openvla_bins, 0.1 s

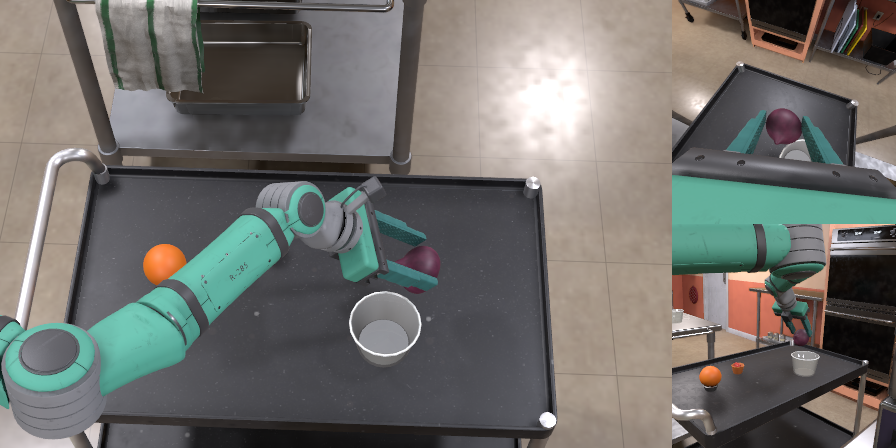R 126 54 1664, 68 26 68, 18 84 -51, 66. Camera 2449, 0 -51 -86

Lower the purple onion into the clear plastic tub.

119 137 121 128 128 128 125
